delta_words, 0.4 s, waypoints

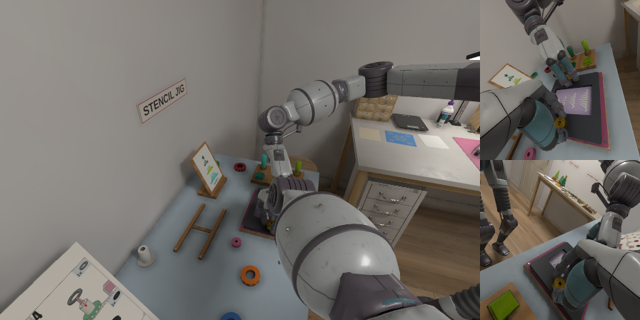R 145 576 642, 2 100 1, 7 1 -100, 18, tips 21 38 153, 35 76 155, 9 76 154. L 99 578 494, 0 100 0, 29 0 -96, 19, tips 21 -38 152, 34 -78 154, 8 -77 154. Base. Camera 625, 0 57 82, 100 -1 0

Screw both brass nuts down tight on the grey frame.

R right 0 cw 26 close 15t505535486i496481493m499484493 L up 1 away 1 cw 25 close 15t505468487i497517494m499516493 B500500500
